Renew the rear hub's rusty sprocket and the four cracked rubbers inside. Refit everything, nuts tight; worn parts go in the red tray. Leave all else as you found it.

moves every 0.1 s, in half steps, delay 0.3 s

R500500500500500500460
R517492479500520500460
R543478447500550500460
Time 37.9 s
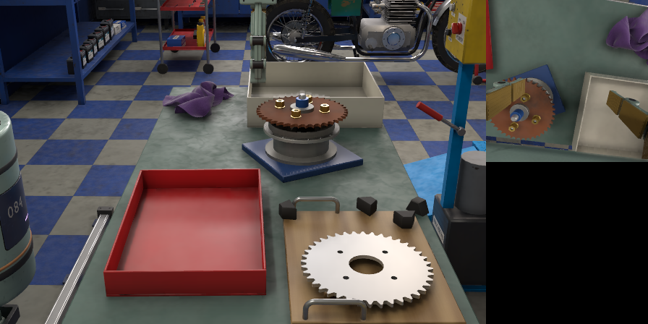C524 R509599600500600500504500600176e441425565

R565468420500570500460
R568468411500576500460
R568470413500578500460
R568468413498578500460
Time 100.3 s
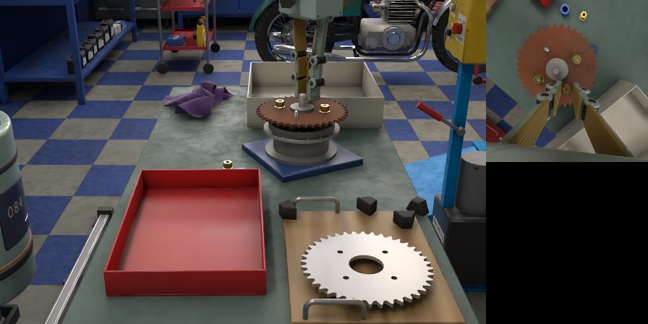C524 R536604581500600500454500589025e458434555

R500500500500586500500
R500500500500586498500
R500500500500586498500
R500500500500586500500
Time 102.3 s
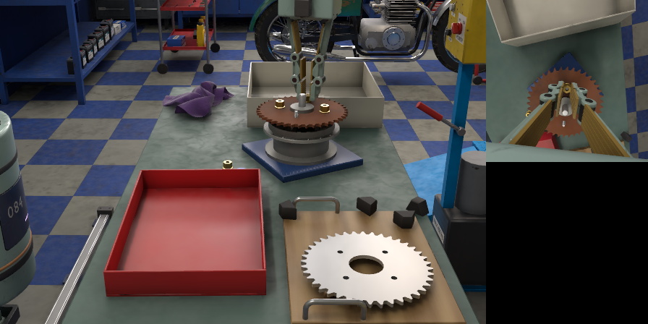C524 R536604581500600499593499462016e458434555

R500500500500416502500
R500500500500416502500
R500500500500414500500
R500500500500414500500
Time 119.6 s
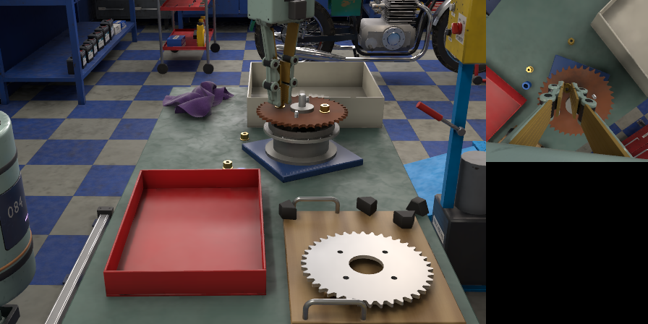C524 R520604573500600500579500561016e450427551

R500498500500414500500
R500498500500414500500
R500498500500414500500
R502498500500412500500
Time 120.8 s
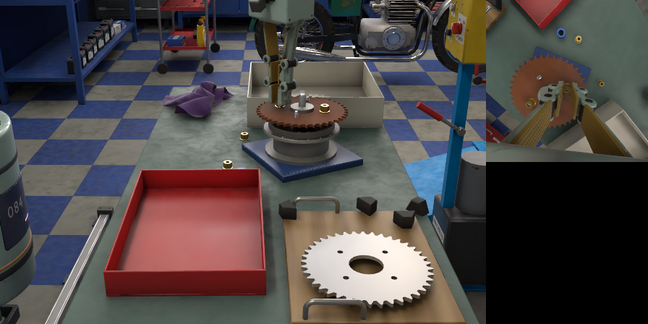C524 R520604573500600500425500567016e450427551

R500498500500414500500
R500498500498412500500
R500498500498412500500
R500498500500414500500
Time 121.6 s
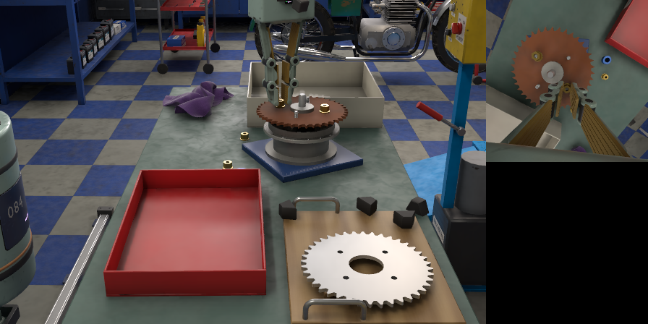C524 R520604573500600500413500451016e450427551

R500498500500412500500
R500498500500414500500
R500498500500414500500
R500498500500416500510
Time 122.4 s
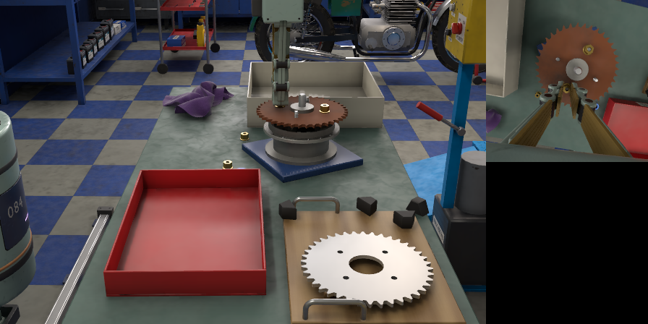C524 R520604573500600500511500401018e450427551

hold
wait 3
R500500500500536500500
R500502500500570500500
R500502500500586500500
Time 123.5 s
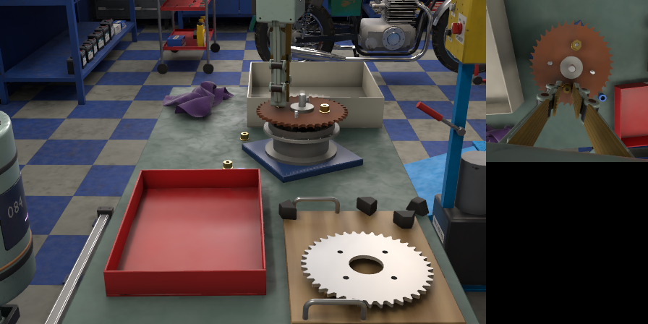C524 R520604573500600500459500409025e450427551

R498500500500588500500
R500500500500588500500
R500500500500586500500
R500500500500586500500
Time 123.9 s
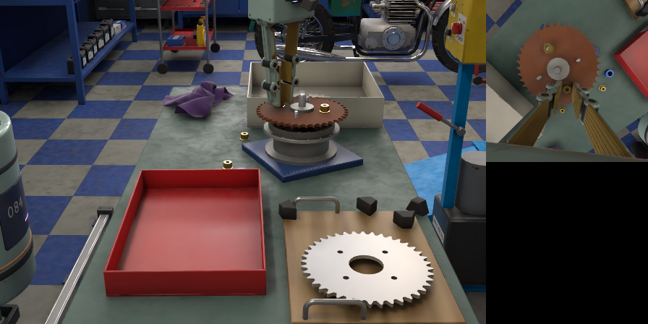C524 R520604573500600500413500450025e450427551

R500500500500586500500
R500500500500586500500
R500502500500588500500
R500500500500588500500
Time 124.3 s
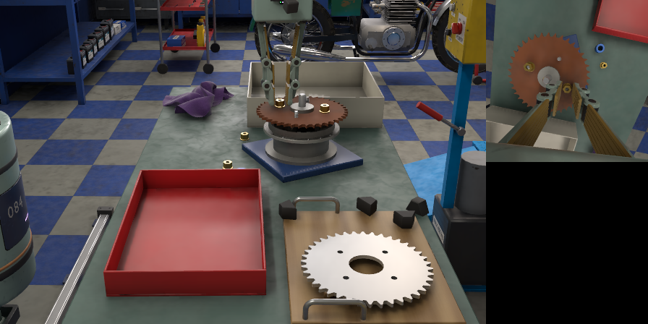C524 R520604573500600500400500509025e450427551

R500500500500588500500
R500500500500586500500
R500500500500586500500
R500500500500586500500
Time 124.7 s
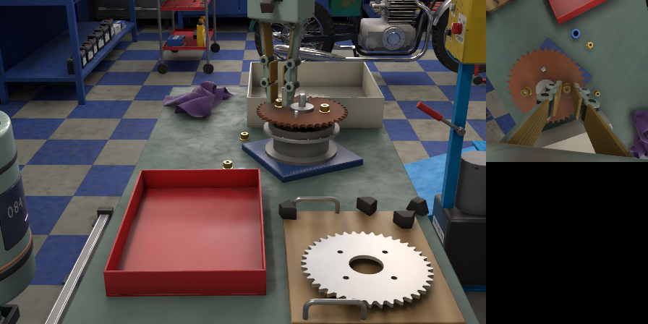C524 R520604573500600500420500560025e450427551

R500500500500586500500
R500500500500586500500
R500500500500588500500
R500500500500588500500
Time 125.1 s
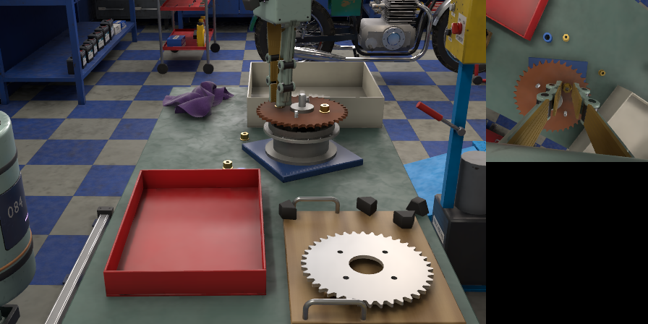C524 R520604573500600500470500595025e450427551

R500500500500586500500
R500500500500586500500
R500502500500586500500
R500500500500588500500
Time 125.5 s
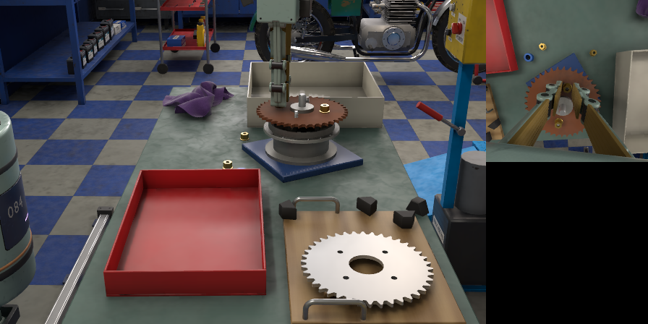C524 R520604573500600500531500595025e450427551

R500498500500588500500
R500500500500588500500
R500500500500586498500
R500500500500586498500
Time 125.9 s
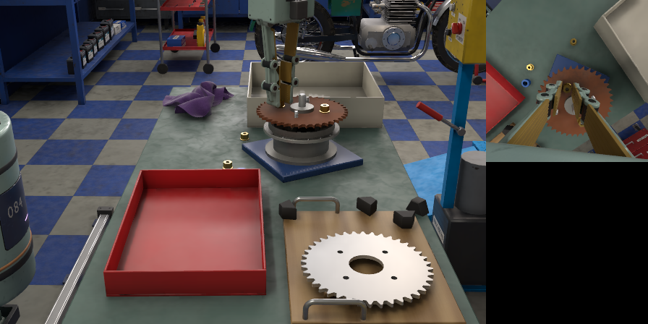C524 R520604573500600500585500552025e450427551

R500500500500586500500
R500500500500586500500
R500502500500572500484
R498500500500540500500
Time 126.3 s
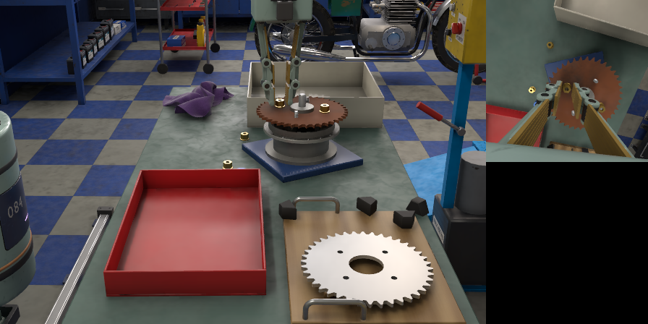C524 R520604573500600500600500501025e450427551

R500500500
hold
hold
hold
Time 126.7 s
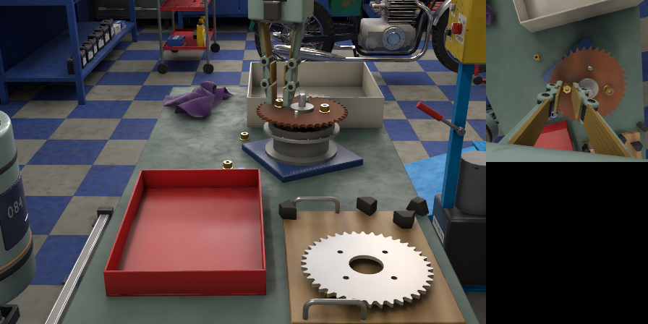C524 R520604573500600500592500460017e450427551

R500500500500484500493
R500500500500452500500
R500500500500424500500
R500500500500412500500
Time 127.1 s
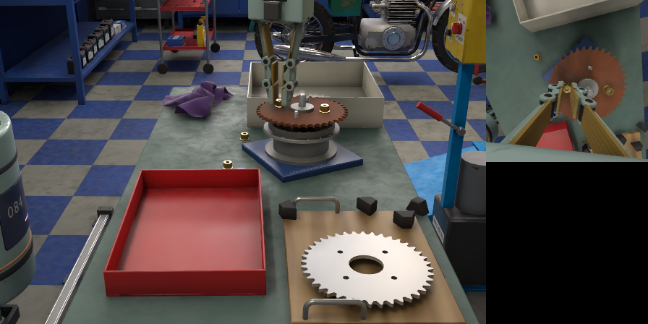C524 R520604573500600500593500464016e450427551

R500500500500412500500
R500500500500414500500
R500500500500414500500
R500500500500414500500
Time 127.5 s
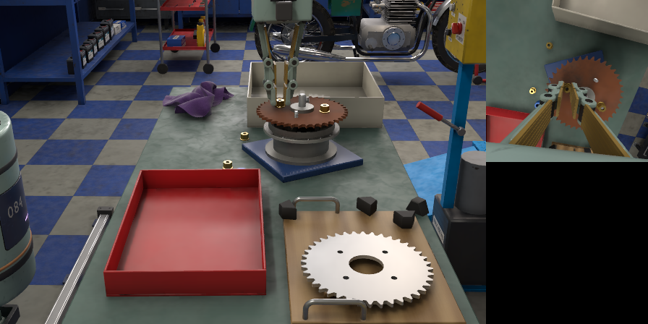C524 R520604573500600500598500521016e450427551

R500500500500412500500
R500500500500414500500
R500500500500414500500
R500500500500414500500
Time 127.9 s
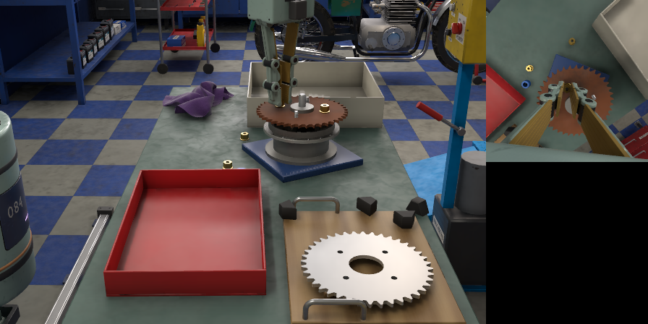C524 R520604573500600500567500574016e450427551

R500500500500412500500
R500500500500412500500
R500498500500412500500
R500498500500412500500
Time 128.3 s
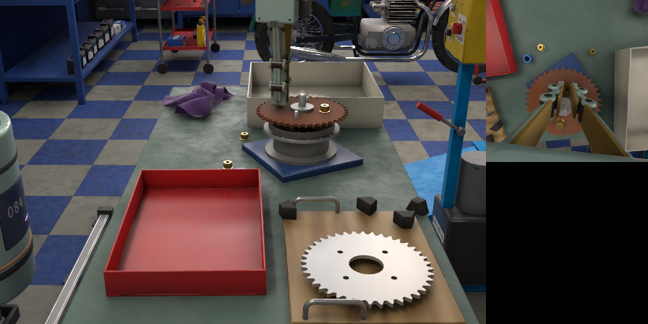C524 R520604573500600500512500599016e450427551

R500498500498414500500
R500500500498414500500
R500498500500412500500
R500498500500412500500
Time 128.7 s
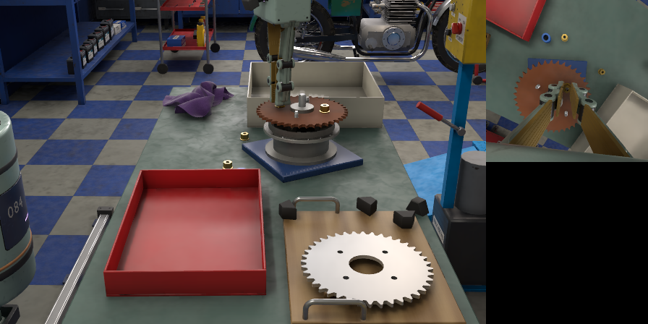C524 R520604573500600500451500587016e450427551

R500500500500414500500
R500500500500414500500
R500498500500414500500
R500498500500414500500
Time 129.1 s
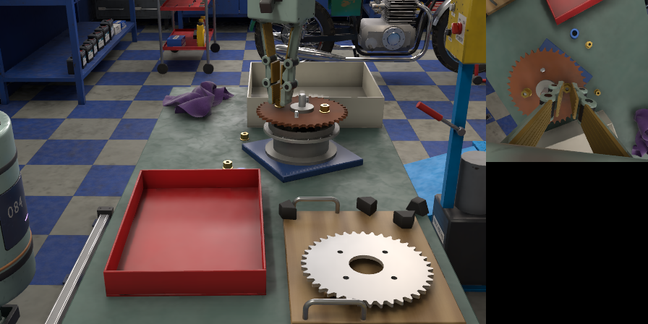C524 R520604573500600500413500549016e450427551

R500498500500412500500
R500498500500412500500
R500498500500412500500
R500498500500414500500
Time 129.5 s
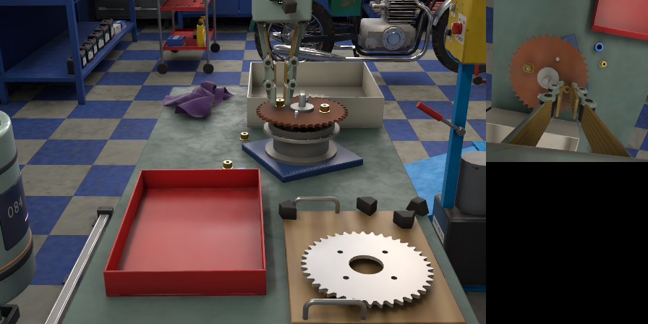C524 R520604573500600500401500490016e450427551

R502498500500414500500
R502498500500412500500
R502498500500412500500
R500500500500414498500
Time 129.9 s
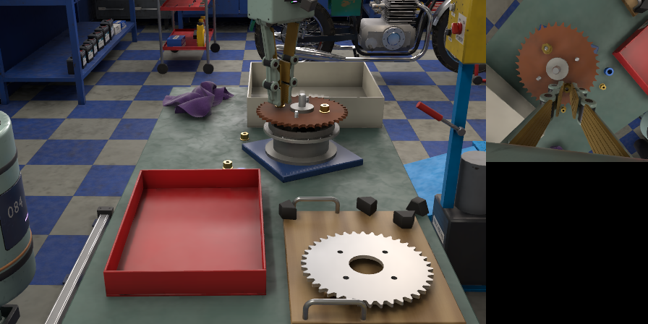C524 R520604573500600500431500428016e450427551

R500500500500414498500
R502498500500414500510
R502498500500440502509
hold
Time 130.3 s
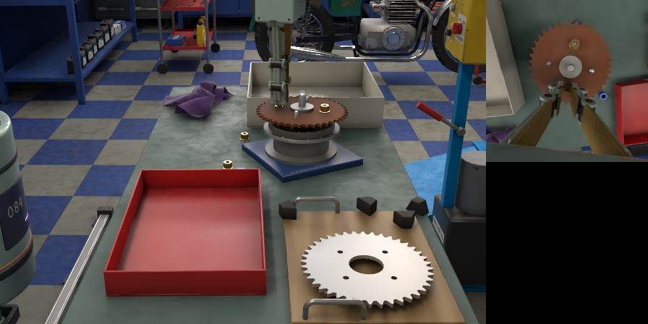C524 R520604573501600500486500401016e449427551

R500500500
hold
hold
hold
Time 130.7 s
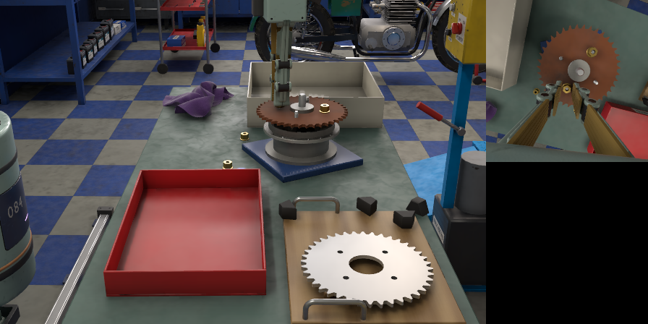C524 R520604573500600500512500401025e450427551

R500500500500534500500
R500500500500568500500
R500500500500586500500
R500500500500588500500
R500500500500588500500
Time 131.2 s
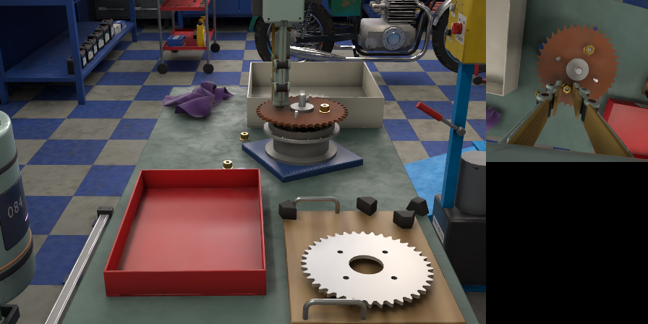C524 R520604573500600500489500401025e450427551

R500500500500586500500
R500500500500586500500
R500500500500588500500
R500500500500588500500
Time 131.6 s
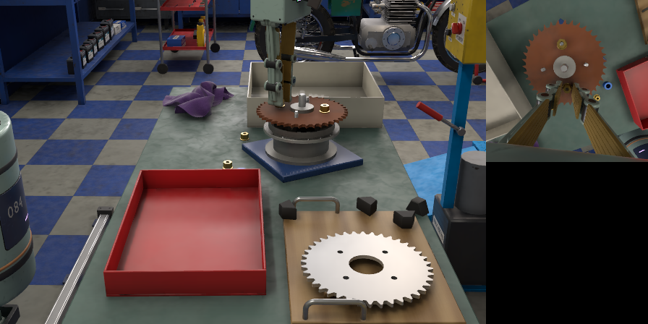C524 R520604573500600500433500425025e450427550

R500500500500588500500
R500500500500588500500
R500502500500586500500
R500502500500586500500
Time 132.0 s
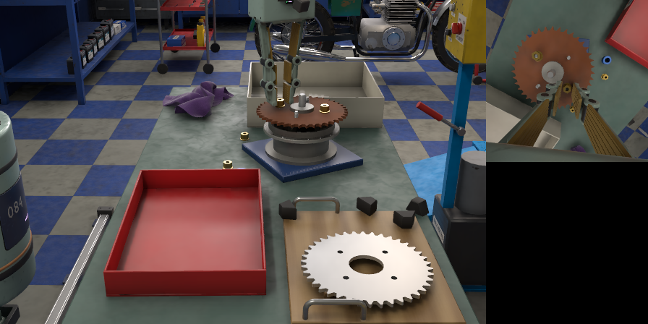C524 R520604573500600500402500479025e450427550

R500500500500586500500
R500500500500586500500
R500500500500588500500
R500500500500588500500
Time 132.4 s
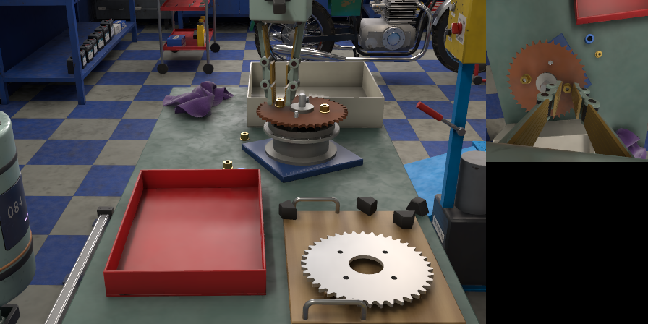C524 R520604573500600500405500532025e450427551

R500500500500586500500
R500500500500586500500
R500500500500588500500
R500500500500586500500
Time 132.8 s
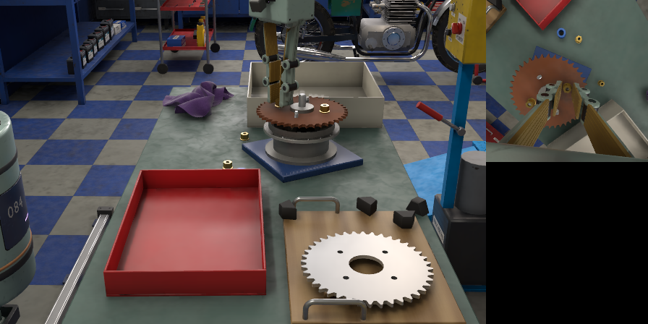C524 R520604573501600500442500582025e450427551

R500500500500586500500
R500502500500586500500
R500500500500588500500
R500500500500588500500
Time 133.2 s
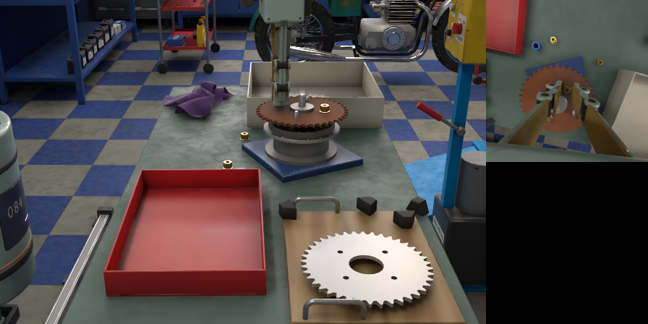C524 R520604573500600500500500600025e450427551

R500500500502586500500
R500500500502586500500
R500500500500588500500
R500500500500588500500
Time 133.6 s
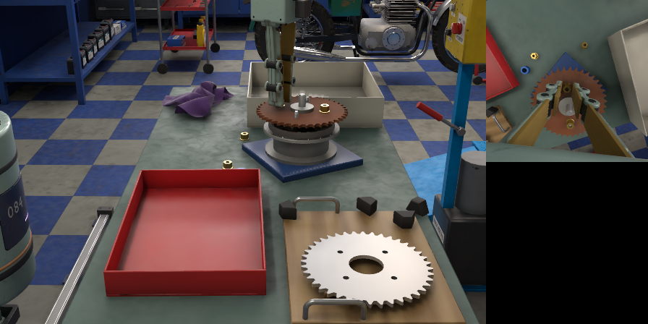C524 R520604573500600500565500576025e450427551

R500500500500586500500
R500498500500586500500
R500500500500588500500
R500502500500586500500
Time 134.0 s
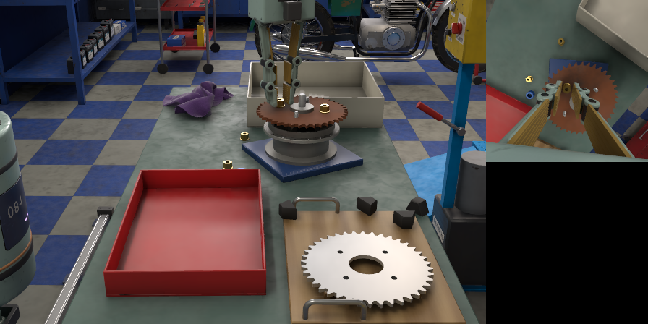C524 R520604573500600500597500524025e450427551

R500500500500570500484
R500500500500538500500
hold
R500500500
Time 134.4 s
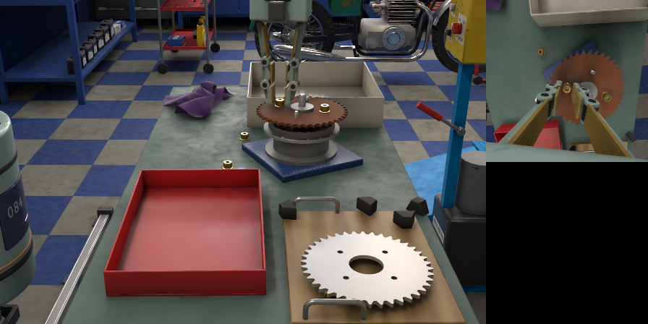C524 R520604573500600500594500466025e450427551

R500500502500500500500
hold
R500500500500484500493
R500500500500452500500
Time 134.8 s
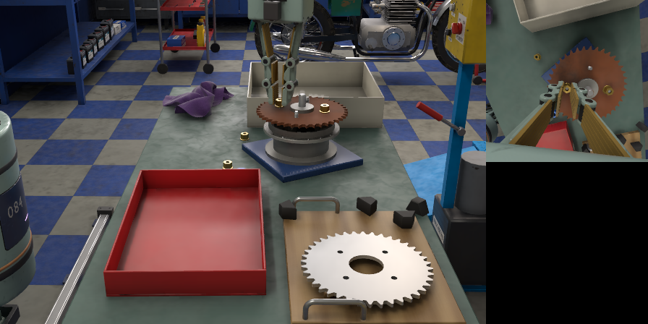C524 R520604573500600500592500461016e450427551

R500500500500426500500
R500500500500414500500
R500500500500414500500
R500500500500414500500
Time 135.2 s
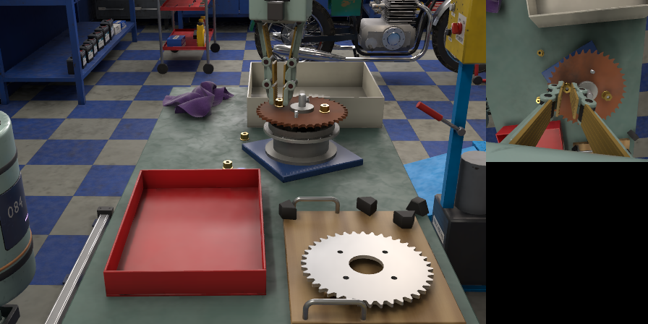C524 R520604573500600500599500489016e450427551

R500500500500414500500
R500500500500414500500
R500500500500416500500
R500500500500416500500
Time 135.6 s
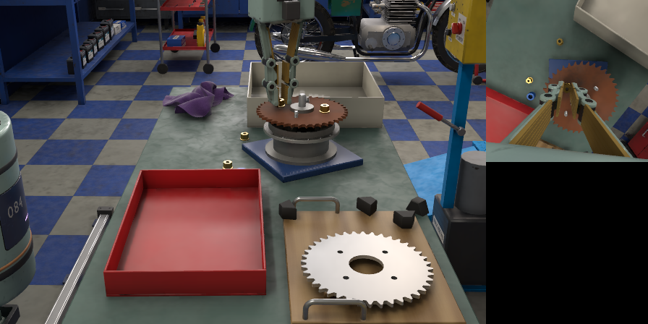C524 R520604573500600500587500549016e450427551

R500500500500414500500
R500500500500414500500
R500500500500414500500
R500500500500414500500
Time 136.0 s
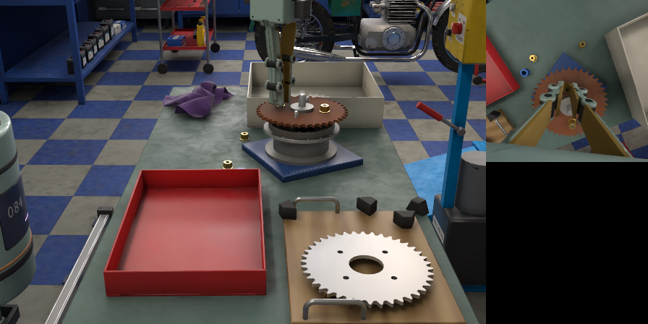C524 R520604573500600500544500590016e450427551

R500500500498414500500
R500500500500414500500
R500500500500414500500
R500500500500414500500
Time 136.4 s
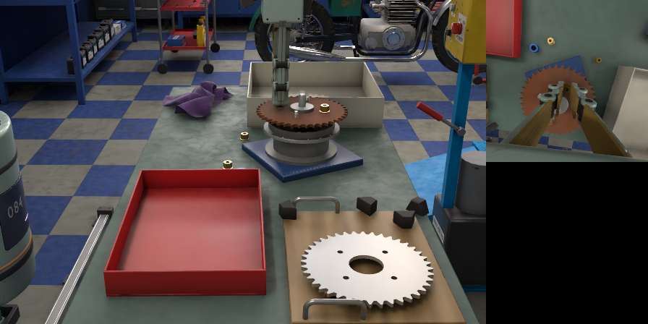C524 R520604573500600500484500599016e450427551

R500500500500414500500
R500500500500414500500
R500500500500416500500
R500500500500414500500
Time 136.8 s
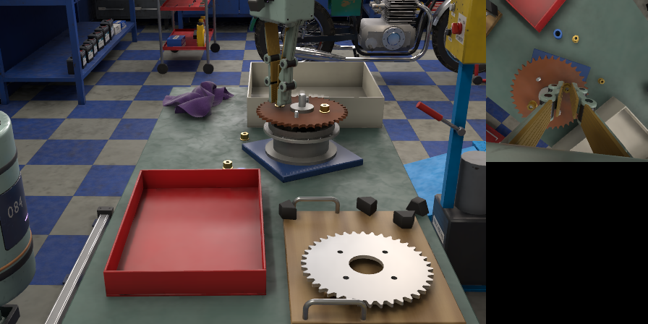C524 R520604573500600500430500571016e450427551

R500500500500414500500
R500500500500414498500
R500500500500414500500
R500500500500414500500
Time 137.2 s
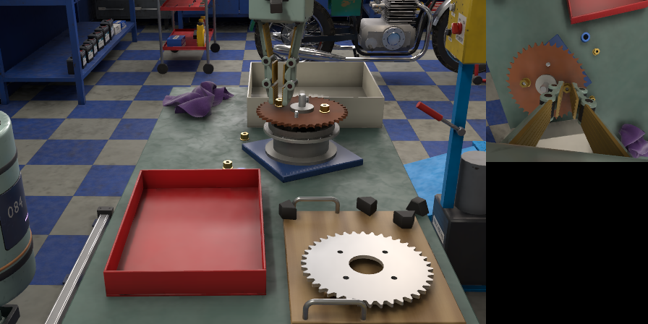C524 R520604573500600500402500518016e450427551

R502500500500416500500
R500500500500414498500
R502500500500414500500
R500500500500416500500
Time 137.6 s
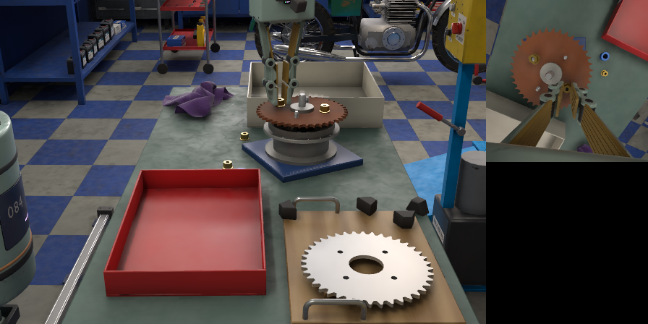C524 R520604573500600500409500458016e450427551

R500498500500440500500
R500492500500472500500
R500492500
R500496500500500500500
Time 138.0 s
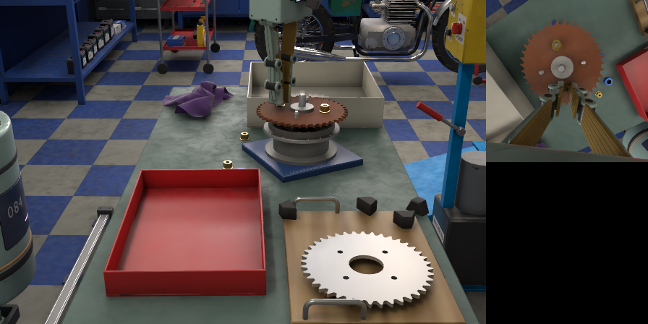C524 R520604573500600500445500417016e450427551

hold
hold
R500472500
R496450503500504500500
R483450509500528500500
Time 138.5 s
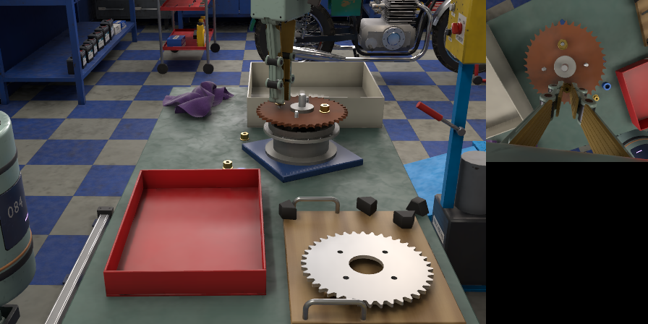C524 R520603573500600500447500415016e449426550

R470476515500556500500
R462504520500572500500
R457516521500578500500
R459526522500578502500
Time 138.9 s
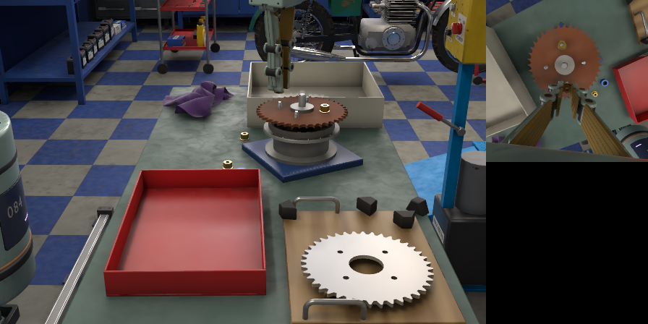C524 R518595574500600500441500419016e444423549

R459528520500578502500
R461530520502578502500
R460534518502578502500
R464536517502580502500
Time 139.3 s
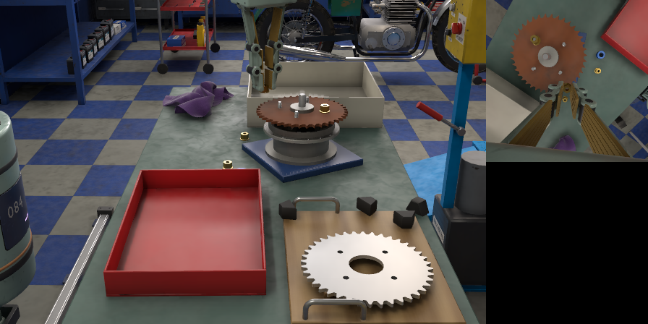C524 R509598579501600499405501468016e440421553

R468538515500582502500
R470540515500582500500
R470544515500582500500
R472546514500582500500
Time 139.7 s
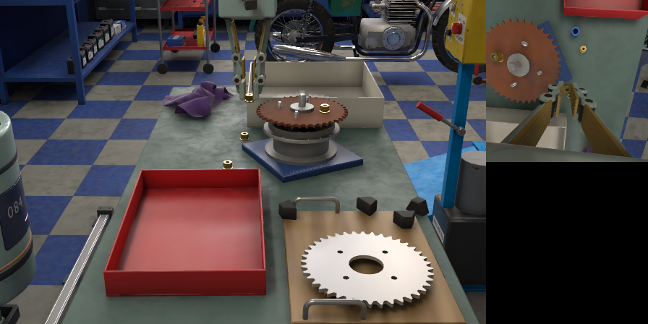C524 R501606582500600500403500524016e441423557

R472546514502582500500
R474544514502582500500
R473546512502580500500
R477552509502570502500
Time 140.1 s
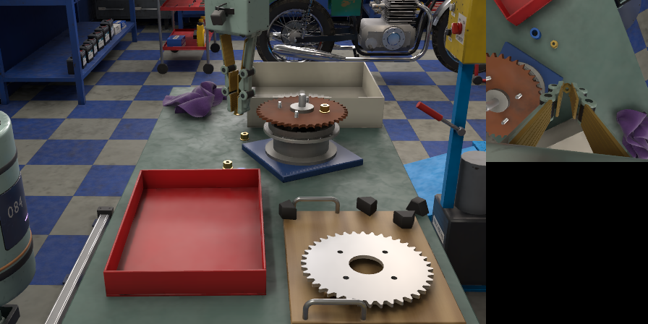C524 R496614585500600499427501569016e444426561

R483562509500548502500
R490562503500526500500
R496546503
R500524500502502500511
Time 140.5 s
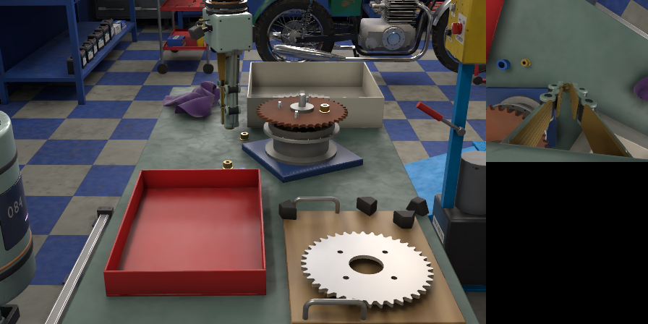C524 R491625588500600500479500598016e451433568

R500510500
R500502500500500500500
hold
hold
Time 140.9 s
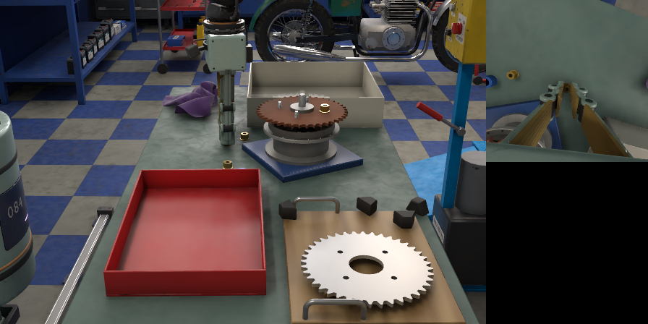C524 R490633588500600500486500599016e455437570

hold
hold
hold
R502472500
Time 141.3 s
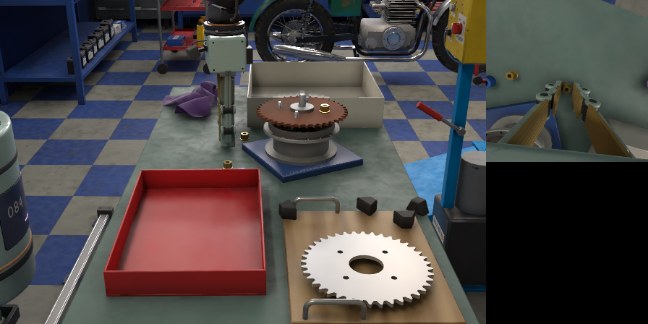C524 R490633588500600500486500599027e455437571

R502444500500502500500
R507422495500516500500
R519422491500536500500
R534420485500564500500
R544418481500584500500
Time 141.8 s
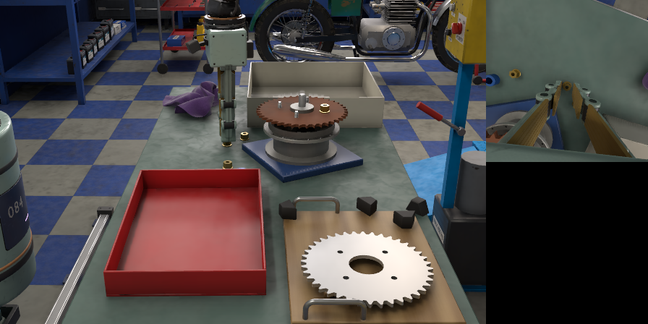C524 R490626588500600500487500599027e449431567

R557422477500596502500
R565430472500598502500
R572444467500598500500
R580458464498596500500
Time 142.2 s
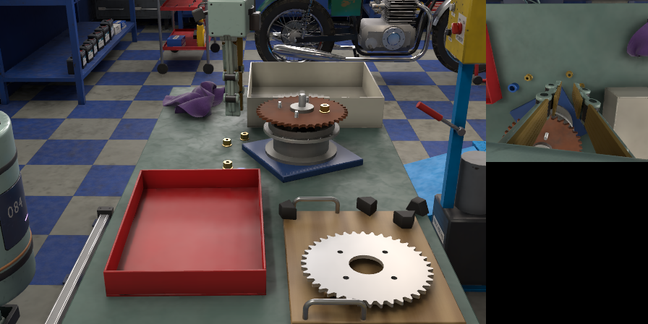C524 R496612585501600500526500597027e442425560

R587468463498596500500
R591472462498596500500
R591476460498598498500
R593486460497596496500
